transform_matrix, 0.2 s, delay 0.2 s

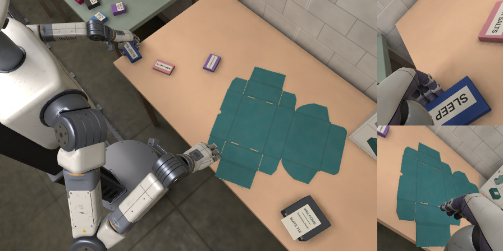R 277 -408 1020, 0 0 -100, 100 0 0, 96, tips 15 -12 123, 21 106 124, 4 106 125, -13 107 122, -28 104 102. L 437 285 815, 0 0 -100, -98 17 0, 54, tips 15 -10 124, 21 -79 125, 4 -79 125, -12 -79 121, -28 -76 109. Camera 140 -618 1933, 20 33 -92, 75 -66 -7
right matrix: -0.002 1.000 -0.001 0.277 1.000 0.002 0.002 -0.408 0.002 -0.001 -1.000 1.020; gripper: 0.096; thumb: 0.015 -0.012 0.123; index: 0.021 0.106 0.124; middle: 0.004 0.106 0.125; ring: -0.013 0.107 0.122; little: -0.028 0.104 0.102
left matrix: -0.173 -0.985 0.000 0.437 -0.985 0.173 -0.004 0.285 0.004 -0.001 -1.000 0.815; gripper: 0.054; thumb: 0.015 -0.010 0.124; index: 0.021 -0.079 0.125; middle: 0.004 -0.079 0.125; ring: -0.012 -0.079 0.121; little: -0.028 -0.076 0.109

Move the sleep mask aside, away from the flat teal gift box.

left matrix: -0.325 -0.946 0.000 0.434 -0.946 0.325 -0.004 0.281 0.004 -0.001 -1.000 0.826; gripper: 0.039; thumb: 0.015 -0.028 0.122; index: 0.021 -0.069 0.124; middle: 0.004 -0.073 0.124; ring: -0.012 -0.076 0.121
